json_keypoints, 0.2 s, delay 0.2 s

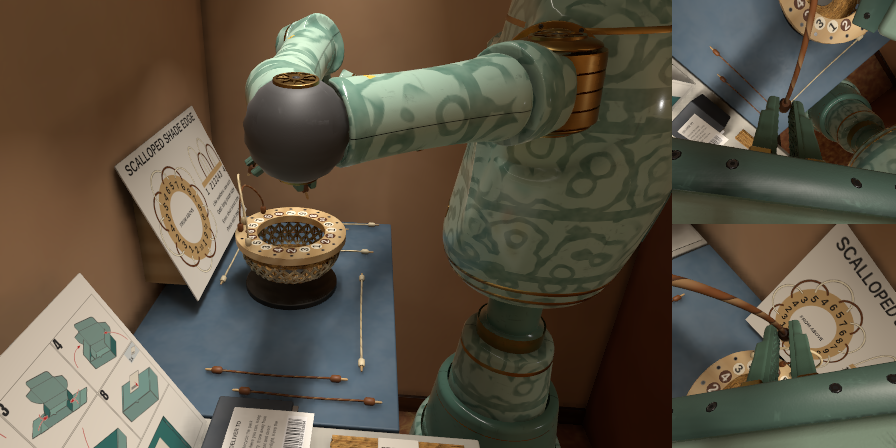R 493 69 308, 71 39 -59, 70 -34 62, 12. L 363 163 334, 9 -15 -98, -67 -74 5, 12. Base. Camera 92 882 651, 26 -85 -46, -95 -30 3
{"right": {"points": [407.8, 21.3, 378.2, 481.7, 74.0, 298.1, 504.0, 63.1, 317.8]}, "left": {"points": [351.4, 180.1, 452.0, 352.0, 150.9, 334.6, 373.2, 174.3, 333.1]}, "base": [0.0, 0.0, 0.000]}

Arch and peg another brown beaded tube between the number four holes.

{"right": {"points": [417.4, -4.6, 379.9, 487.1, 46.2, 295.8, 502.4, 35.9, 304.7]}, "left": {"points": [371.6, 188.0, 429.3, 383.8, 144.3, 317.8, 400.3, 155.4, 317.0]}}
